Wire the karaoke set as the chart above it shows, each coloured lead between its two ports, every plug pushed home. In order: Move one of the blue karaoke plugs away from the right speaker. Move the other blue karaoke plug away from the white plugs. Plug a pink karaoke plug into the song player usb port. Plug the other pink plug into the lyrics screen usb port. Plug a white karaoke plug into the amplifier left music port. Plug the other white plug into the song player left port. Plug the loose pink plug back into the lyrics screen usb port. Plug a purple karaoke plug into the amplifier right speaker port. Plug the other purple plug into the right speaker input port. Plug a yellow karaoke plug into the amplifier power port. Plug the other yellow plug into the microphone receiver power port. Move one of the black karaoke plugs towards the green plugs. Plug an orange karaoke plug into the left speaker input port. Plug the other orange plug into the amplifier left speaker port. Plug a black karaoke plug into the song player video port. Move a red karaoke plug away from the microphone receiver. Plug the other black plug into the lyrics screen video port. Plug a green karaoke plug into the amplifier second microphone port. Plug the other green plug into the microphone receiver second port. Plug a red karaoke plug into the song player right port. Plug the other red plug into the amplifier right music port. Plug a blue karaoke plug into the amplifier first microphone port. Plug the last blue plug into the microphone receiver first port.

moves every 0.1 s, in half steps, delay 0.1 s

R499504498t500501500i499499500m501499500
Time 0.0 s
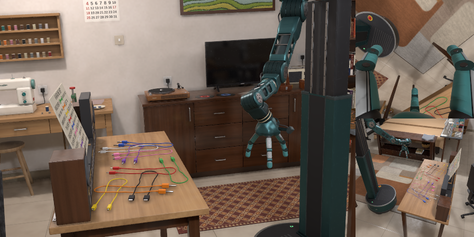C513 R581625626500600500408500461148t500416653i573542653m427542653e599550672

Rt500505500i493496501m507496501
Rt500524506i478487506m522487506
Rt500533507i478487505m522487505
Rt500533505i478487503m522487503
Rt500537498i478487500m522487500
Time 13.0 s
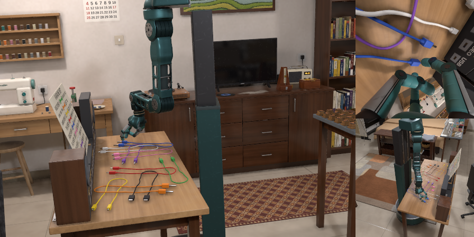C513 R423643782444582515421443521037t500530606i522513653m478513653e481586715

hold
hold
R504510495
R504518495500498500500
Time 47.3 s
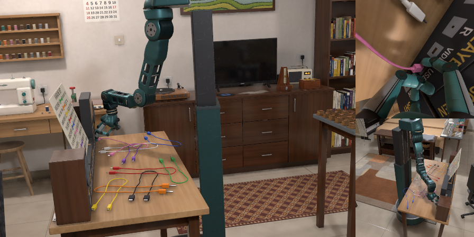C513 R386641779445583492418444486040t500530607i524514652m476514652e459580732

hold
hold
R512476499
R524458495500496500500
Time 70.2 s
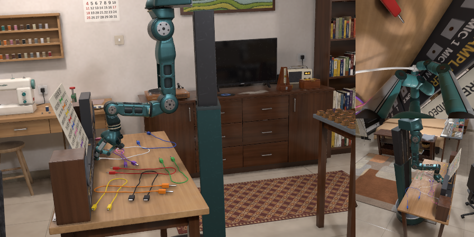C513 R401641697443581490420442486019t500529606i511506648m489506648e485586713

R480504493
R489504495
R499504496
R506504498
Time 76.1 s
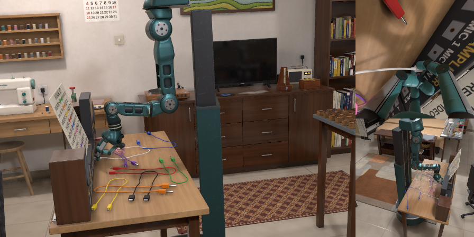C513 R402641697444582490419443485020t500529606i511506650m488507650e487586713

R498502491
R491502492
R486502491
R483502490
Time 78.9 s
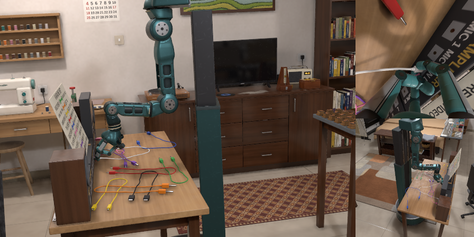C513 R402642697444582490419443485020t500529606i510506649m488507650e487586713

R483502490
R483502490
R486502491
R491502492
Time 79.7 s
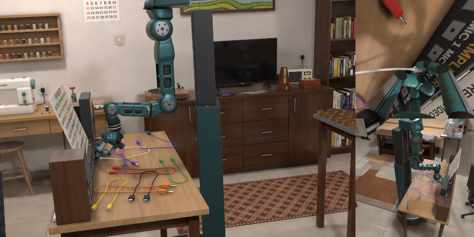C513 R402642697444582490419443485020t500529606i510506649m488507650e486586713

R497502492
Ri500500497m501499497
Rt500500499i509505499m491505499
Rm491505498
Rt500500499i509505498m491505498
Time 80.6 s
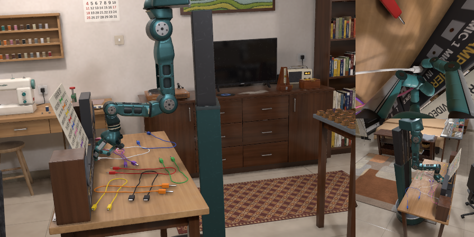C513 R401642696444582490419443485039t500529605i524514648m477513649e486586713

hold
hold
hold
hold
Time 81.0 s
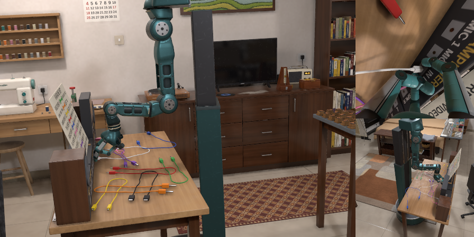C513 R401642697443582490419443485037t500530607i523513652m478512652e486586713

hold
hold
R500504493
hold
hold
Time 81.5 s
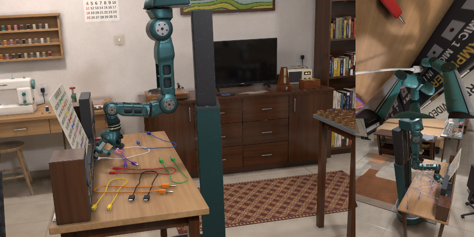C513 R401642697443582490419443485037t500530607i523513652m478512652e486586713

hold
R508490494
R516478495
R521472502
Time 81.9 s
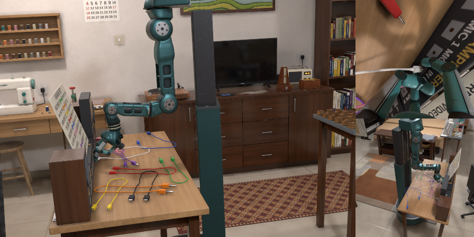C513 R401641697443582490420442485037t500530607i523513652m478513652e487586713

R521476512
R516490528
R509504543
R507510550
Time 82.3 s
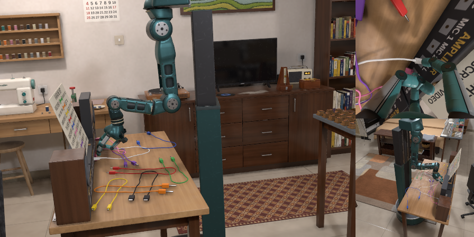C513 R405636700444582490419443485037t500530607i523513652m478513652e491586714

R507512550
R503516545
R504520539
R504524532
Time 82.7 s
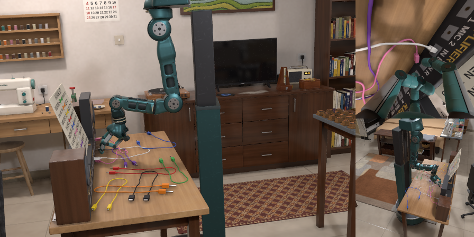C513 R406638712444582489419443485037t500530607i523513652m478513652e494585713

R501524529
R501526524
R501526524
R502526523
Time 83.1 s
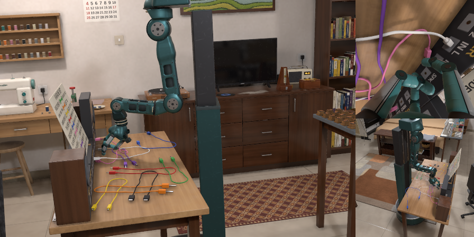C513 R406642719444582489420443485037t500530607i523513652m478513652e494585711

R501522519
R502514509
hold
hold
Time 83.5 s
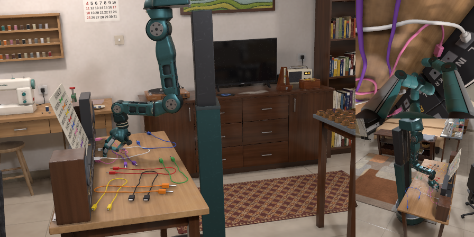C513 R406646724443582489420443485037t500530607i523513652m478513652e493585710

hold
Ri498499500m502499500
hold
hold
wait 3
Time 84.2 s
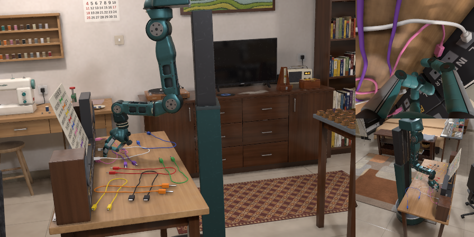C513 R406646725444582490419443485035t500530607i521512652m480512652e493585710

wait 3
R504482495
R507460500500502500500
R502452516500506500500
R488460538500510500500
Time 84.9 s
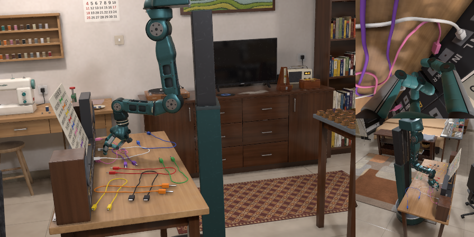C513 R407642725443582490419443486035t500530607i521512652m480512652e494585710

R471478569500514500500
R459498587500520500500
R457512591502520499500
R462520583502518499500
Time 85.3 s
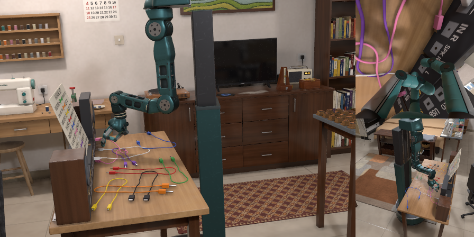C513 R402637739443582495418442494035t500530607i521512652m480512652e486586711

R472520563503514500500
R482516540503512500500
R492510516
R498504501
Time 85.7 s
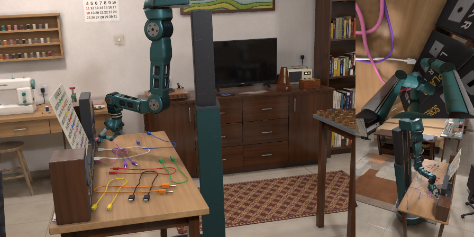C513 R396640753443582501418443502034t500530607i521512652m480512652e476585716

R501502494500500500500
hold
R502506496
R502520496500498500500
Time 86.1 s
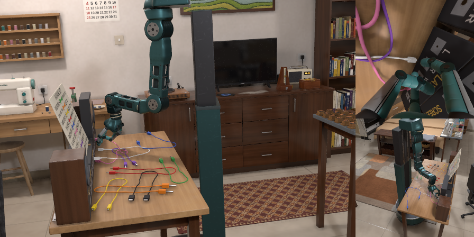C513 R395641755443582502418443503035t500530607i521512652m480512652e475585717

R504534495500496500500
R504536495
R502532496
R502518496
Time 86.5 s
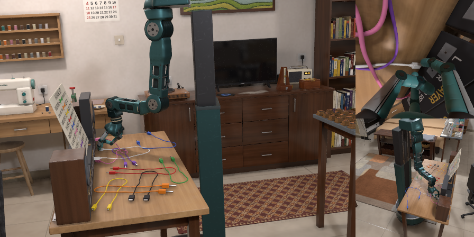C513 R395647755443582501418443502034t500530607i521512652m480512652e475585717

hold
hold
hold
hold
hold
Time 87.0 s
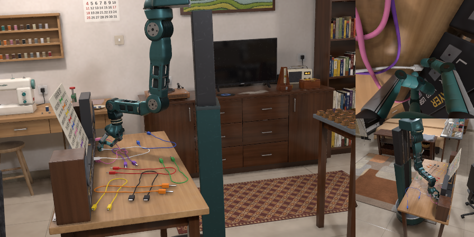C513 R395648755443582501418443502034t500530607i521512652m480512652e475585717

hold
R502500499
hold
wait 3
Ri488493499m513492497
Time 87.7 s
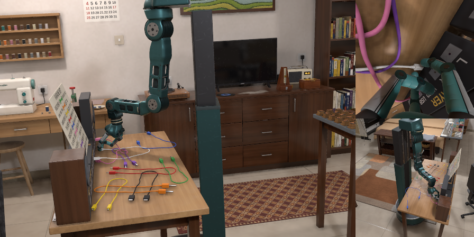C513 R395648755443582501418443502034t500530607i521512652m480512652e475585717

Ri481489490m519489490
Ri481489489m519489489
Ri482489488m518490488
Ri482490488m518490487
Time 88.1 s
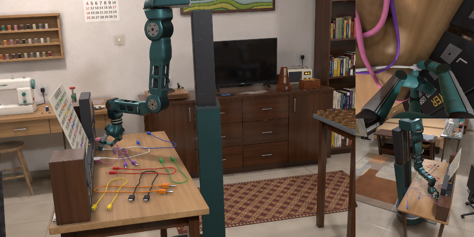C513 R395648755443582501418443502021t500530607i512507651m489506650e475585717

hold
Rt500499499
Ri482490488
Rt500499499
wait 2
R515484494
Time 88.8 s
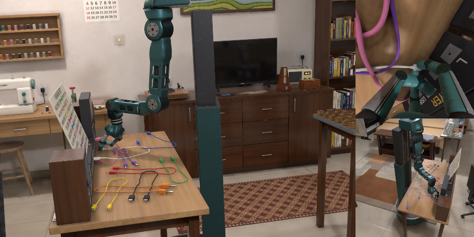C513 R395648755443582501418443502020t500529605i512507650m490506649e475585717

R528464491500498500500
R535446477501490502500
R531444458501480502500
R522468439501470502500
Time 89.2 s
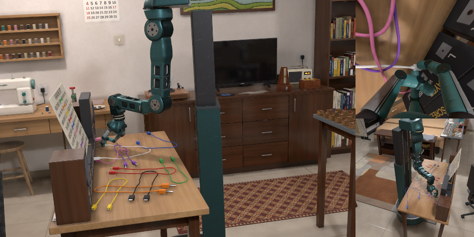C513 R399641754442582499418442500020t500529605i512507650m490506649e479586715

R509500431500468503500
R492524449498478501500
R478530474500492500500
R480520490
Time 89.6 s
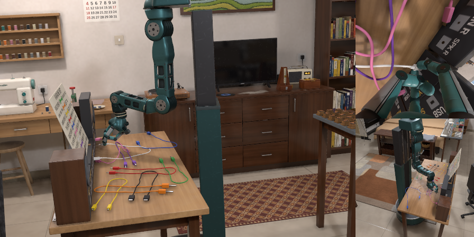C513 R402638743442581489420441485020t500529605i512507650m490506649e484586712

hold
hold
hold
hold
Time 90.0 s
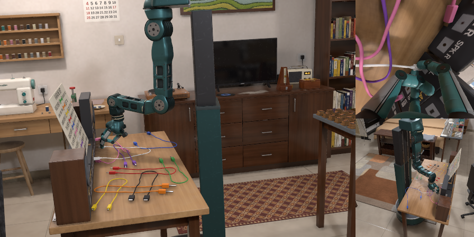C513 R399641741443581488421441484020t500529605i512507650m490506649e482586713

hold
R495504494500498500500
R490504493
R484502492
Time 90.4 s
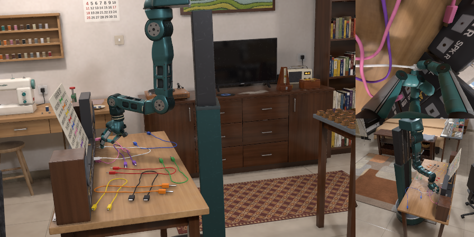C513 R399641741443581488421441483020t500529605i512507650m490506649e482586713

R484500492
R486502491
R486502491
R481502491
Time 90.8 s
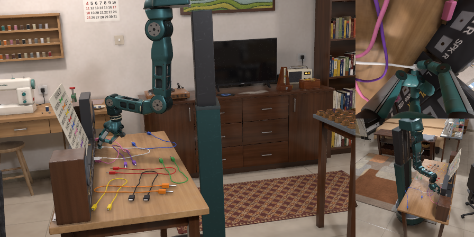C513 R396641741443581488421442483020t500529605i512507650m490506648e480586714

R478504491
R476504491
R476502491t500501501
R476502491
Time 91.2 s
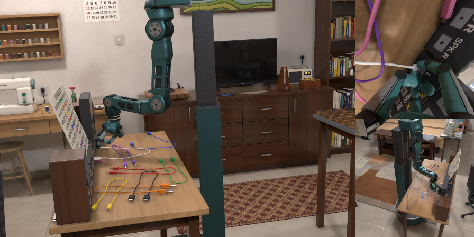C513 R394641740443581488420442483019t500529605i512507649m490506648e477586715

R484504492t500500499
R491502492
R498502494
R506502495
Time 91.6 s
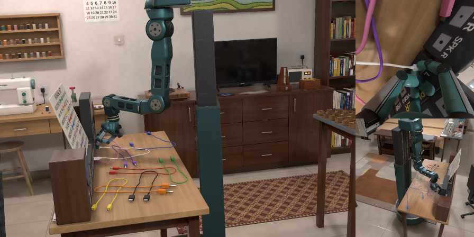C513 R393641740443581488420442483020t500529605i512507649m490506648e477586715

R512500496
hold
hold
Rt500501502i499499497m501499497
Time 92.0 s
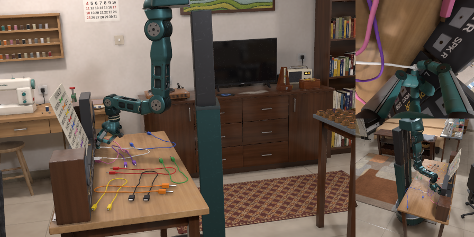C513 R394641740442581488421441483020t500529605i512507649m490506648e479586714

Ri509505498m491505498
hold
Rt500500499i509505498m491505498
Rt500499498i505503502m492504502
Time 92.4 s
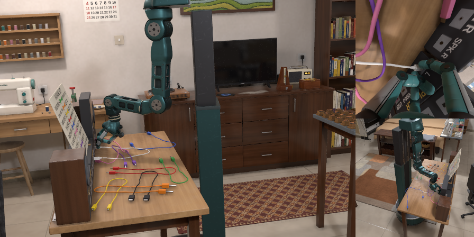C513 R394641740443581487421441483029t500530607i518510647m484509646e479586714

Ri500500504m497501505
Ri496498503m503498503
Rt500500501i496498503m504498503
Rm503499502
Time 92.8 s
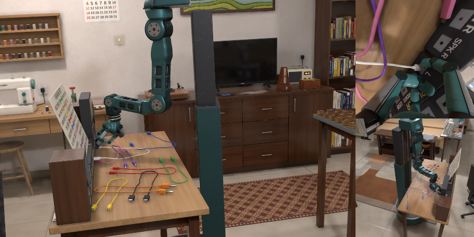C513 R395641740443581488421441483035t500529605i521512650m479512650e479586714

Rt500500502
Rt500500501
Rm500500501
R504500495
R512480496
R520462497500496500500
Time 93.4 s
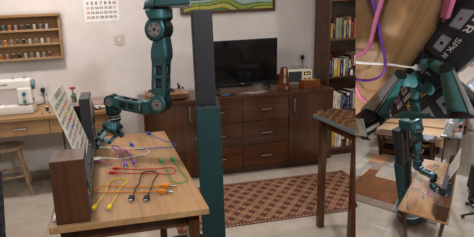C513 R395641740443581488421441483032t500529606i519511652m481511652e479586714

R527464490500482500500
R529476479502464499500
R527490473502454499500
R523498471500450500500
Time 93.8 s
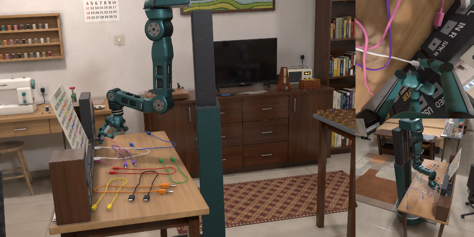C513 R400633739445581480424441473032t500529607i519511652m481511653e482586713

R520504470500448500500
R519506471502446499500
R517508473502446499500
R517508473500448500500
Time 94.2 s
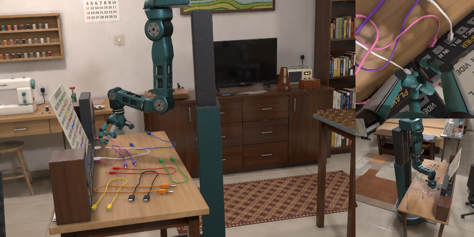C513 R404633733456581462439442446032t500529606i519511652m481511653e482586713

R517510473500448500500
R517510473502448499500
R518512470502448499500
R519514469500448500500
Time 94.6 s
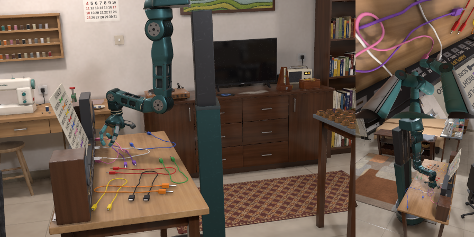C513 R408635728474581448463442427032t500529607i519511652m481511653e481586713

R523518463500448500500
R526520461501448502500
R529522459503456500500
R524520462501468502500
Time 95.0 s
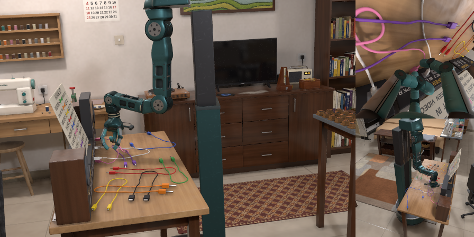C513 R413638722496582442494442419032t500529606i519511652m481511653e481586713

R514514475500482500500
hold
hold
hold
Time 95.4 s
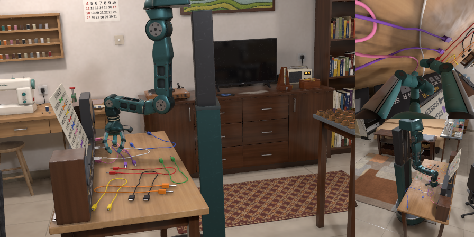C513 R417640717505582443507443418032t500529606i519511652m481511653e482586712

R506520495
R511538495
R511542495
R506532495
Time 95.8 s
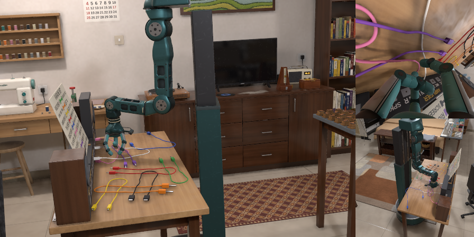C513 R417644718505582443506442419032t500529606i519511652m481511653e483586712

R502518496
hold
hold
hold
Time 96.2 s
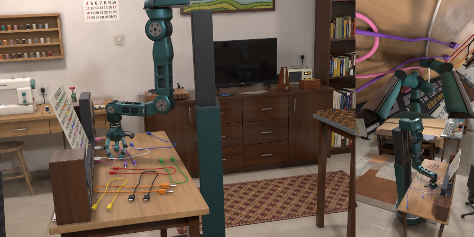C513 R418648718504582442506442419032t500529606i519511652m481511653e484586712

Ri491495501m509495500
Ri490494500m510494499
Ri489494499m511494499
R501504494i487493496m510494497
Ri487492496m506497499
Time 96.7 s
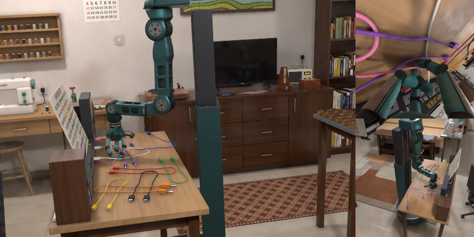C513 R418648718505582442506442419020t500529607i513507653m490506652e484586712

Ri486492495m507496498
Ri485491493m509495497
Rt500500499i483490490m505497498
Rt500500498i482490488m504498497
